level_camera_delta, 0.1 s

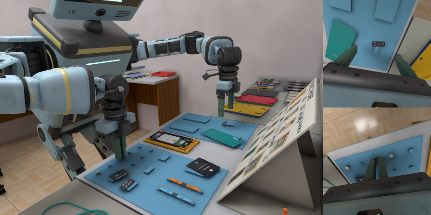R -142 324 562, 0 100 0, 62 0 78, 7. L 244 276 792, 0 100 0, 58 0 82, 100. Base. Camera 1098, -2 31 95, 100 5 0

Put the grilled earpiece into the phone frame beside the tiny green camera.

R500500500500499500497 L500500500500500500500
